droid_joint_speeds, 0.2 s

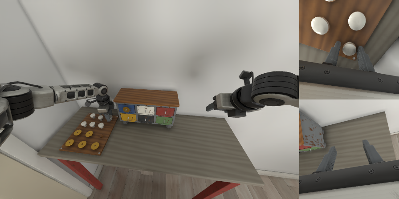R joints 120 56 -122 125 66 -62 -107, 472 -216 236, 56 2 -83, 5 -100 0, 62. L joints 81 45 -105 66 93 -67 -56, 527 340 34, 0 0 -100, 98 21 0, 39. Torso joints 481. Base. Camera 125 14 527, 78 12 -62, 16 -99 0

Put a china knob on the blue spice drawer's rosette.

[0.00, 0.00, 0.00, 0.00, 0.00, 0.00, 0.00, 0.43, 0.00, 0.00, 0.00, 0.00, 0.00, 0.00, 0.00, 0.81, 0.000, 0.000, 0.000, 0.00]
